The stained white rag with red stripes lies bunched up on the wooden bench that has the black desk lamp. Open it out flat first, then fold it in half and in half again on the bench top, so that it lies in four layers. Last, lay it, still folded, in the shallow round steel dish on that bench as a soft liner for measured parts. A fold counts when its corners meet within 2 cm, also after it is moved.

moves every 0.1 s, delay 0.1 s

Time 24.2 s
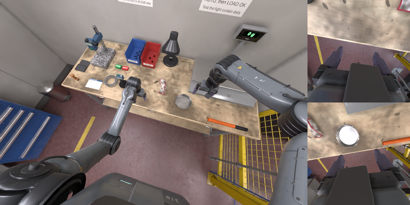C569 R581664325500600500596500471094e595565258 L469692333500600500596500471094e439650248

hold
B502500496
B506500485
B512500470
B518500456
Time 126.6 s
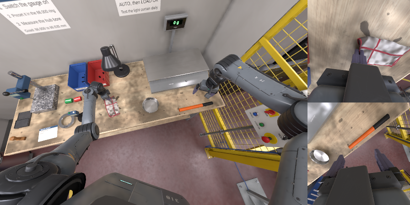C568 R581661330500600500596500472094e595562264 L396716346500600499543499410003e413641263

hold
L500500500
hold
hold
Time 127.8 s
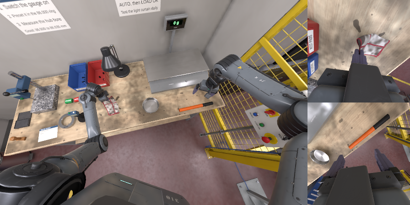C568 R581661330500600500596500472094e595562264 L401700335494599512544514411003e424649244

L513501473510503505500
L512506476509505504500
L510508481507506503500
L506505490504504501500
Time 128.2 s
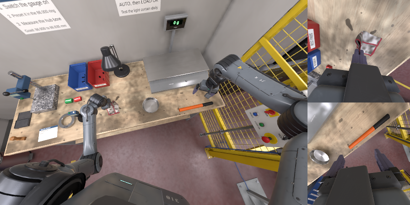C568 R581661330500600500596500472094e595562264 L407701324489596526536528411003e415649223

L502502497
hold
hold
hold
hold
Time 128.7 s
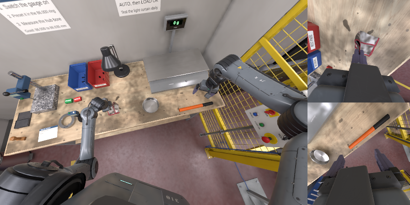C568 R581661330500600500596500472094e596562264 L407702323489596527535529411003e414649221

L499505503500502500500
L497509505500504500500
L496510506500504500500
L497509505500503500500
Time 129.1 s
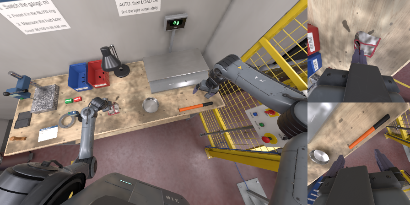C568 R581661330500600500596500472094e596562264 L406705325491596528531529410003e412649223

L498506503
hold
hold
hold
L503504493503501501500
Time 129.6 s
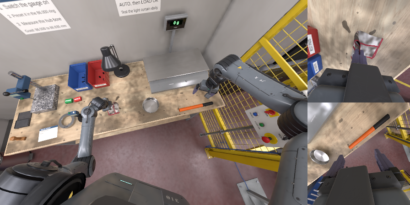C568 R581661330500600500596500472094e596562264 L406707326491596528530529409003e410649224

L505509487506502502500
L505514483506501502500
L505516486506501502500
L504519489505501501500
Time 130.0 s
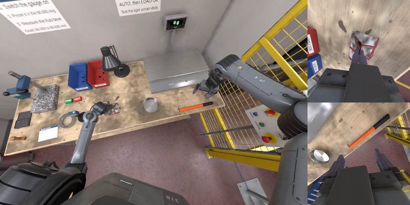C568 R581661330500600500596500472094e596562264 L408711321489593535528537411003e398643214

L502521491503500501500
L502518494
L501514497
L500508499
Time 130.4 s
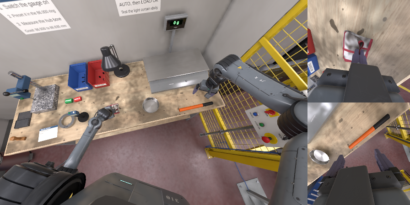C568 R581661330500600500596500472094e596562264 L409720317488591538527540413003e394641213

hold
hold
L500489503
L499479505499500499500
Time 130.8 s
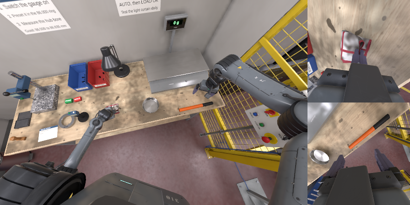C568 R581661330500600500596500472094e596562264 L409720317488592538527540413003e394641213

L499477502
L500483497
L502501493
L503517492501500501500
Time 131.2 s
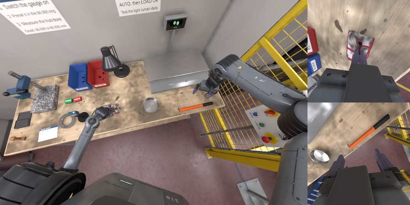C568 R581661330500600500596500472094e596562264 L409712317489592538528539412003e395642211

L502522493
L501518495
L501510498
hold
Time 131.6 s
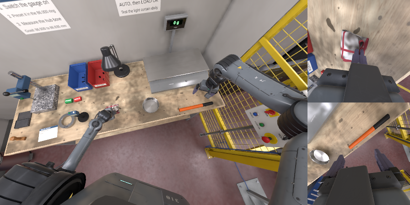C568 R581661330500600500596500472094e596562264 L409720315488592538527540413003e393640211

hold
L500500500
L500500500500500500519
hold
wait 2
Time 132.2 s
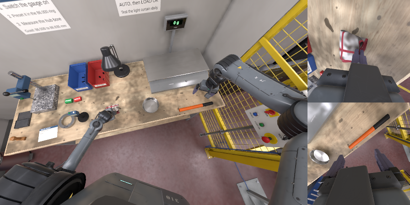C568 R581661330500600500596500472094e596562264 L409721315488591538527540413004e393640211

hold
hold
hold
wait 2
L501487499499500499500
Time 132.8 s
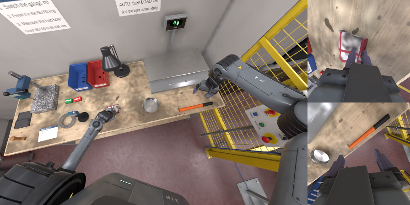C568 R581661330500600500596500472094e596562264 L409721315488591538527540413022e393640211

L503474499496500498500e517507494
L501476507488500497500e552523511
L500483515481500495500e581531542
L502486519478500493528
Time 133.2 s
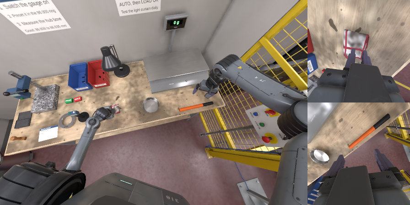C568 R581662330500600500596500472094e596562264 L409712316491596527529528408022e413649218

L502488518479500493500
L502491515483500495500
L502496508
L501499501
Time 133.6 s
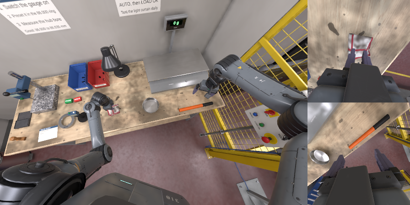C568 R581661330500600500596500472094e595562264 L410707324500600501530501405038e431650240

L500500498499500500500
hold
hold
hold
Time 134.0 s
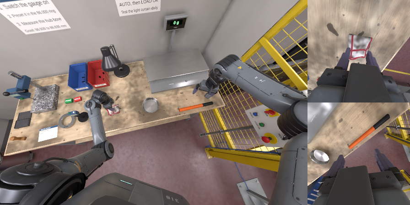C568 R581661330500600500596500472094e596562264 L411707323500600500530500405050e431650241

L496506487501506500472
L493512473501513500500
L491517464501515500500
L492518466501515500500
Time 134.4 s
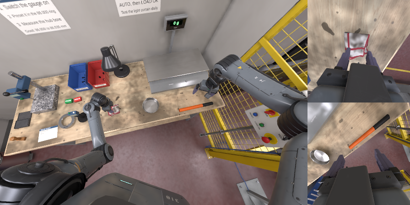C568 R581662330500600500596500472094e595562264 L408711315500600501517501402038e430651232

L494521475501511500500
L496524485501507500500
L497522493
L499517498
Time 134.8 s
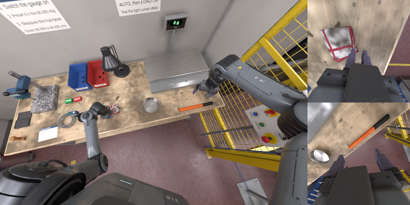C568 R581662330500600500596500472094e595562264 L406720306500600502503502400022e421650223

L501509500
L501503500
hold
hold
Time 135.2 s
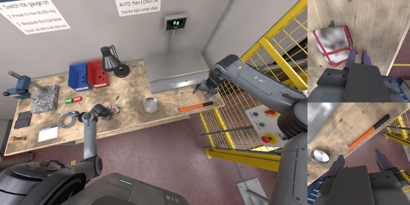C568 R581662330500600500596500472094e596562264 L406724305500600502503502400022e419650223

L500500500500500500492
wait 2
L500500501
L500500501500500500486
L500500502
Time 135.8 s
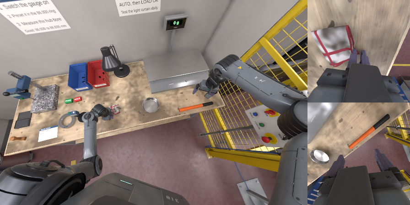C568 R581662330500600500596500472094e596562264 L406724306500600502503502400007e419650223

L500500503
L499499504501500500500
L499500504502500500500
hold
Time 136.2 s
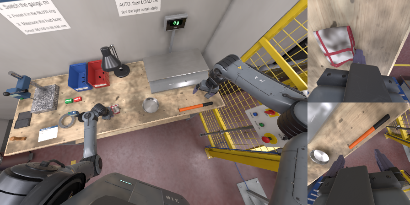C568 R581661330500600500596500472094e596562264 L406724307500600503503503400000e418650223

L501500500
hold
hold
hold
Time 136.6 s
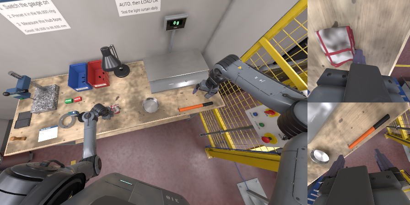C568 R581662330500600500596500472094e596562264 L406724307500600504503504400000e418650223

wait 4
L499494500498503500500
L497488501496506500500
L496487502497509500500
L496489502498511500500
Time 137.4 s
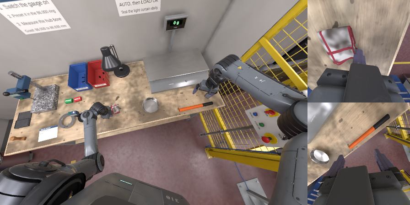C568 R581661330500600500596500472094e596562264 L405720308500600500494500400000e422651227

L497494500499508500500
L499498500
hold
hold
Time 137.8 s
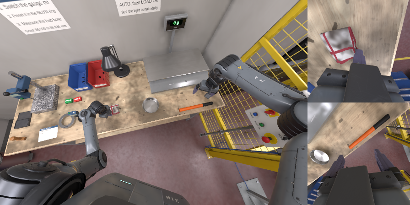C568 R581662330500600500596500472094e596562264 L404718308500600500487500401000e423651229

L497497503500506500500
L493495505500512500500
L491498505500514500500
L493504504500514500500
